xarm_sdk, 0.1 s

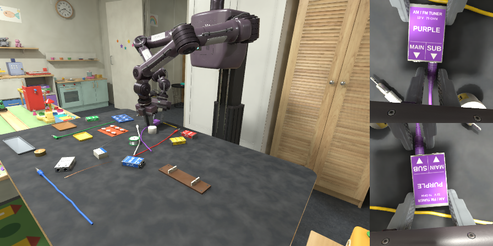R 335 -132 19, 31 14 -94, 40 -92 0, 44. L 408 -89 20, -21 -8 -98, -39 92 0, 18. Base. Camera 863 862 402, -56 -76 -33, -81 58 3
right.set_servo_cartesian([335.1, -131.7, 18.7, -179.8, -20.0, 23.6])
right.set_gripper_position(343)
left.set_servo_cartesian([408.3, -88.6, 19.6, 179.8, -12.8, -157.2])
left.set_gripper_position(139)
base.move(0.0, 0.0, 0.0)

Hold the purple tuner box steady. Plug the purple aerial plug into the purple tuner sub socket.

right.set_servo_cartesian([334.9, -131.8, 19.0, -179.8, -20.1, 23.7])
right.set_gripper_position(483)
left.set_servo_cartesian([408.5, -88.7, 19.7, 179.8, -12.8, -157.4])
left.set_gripper_position(218)
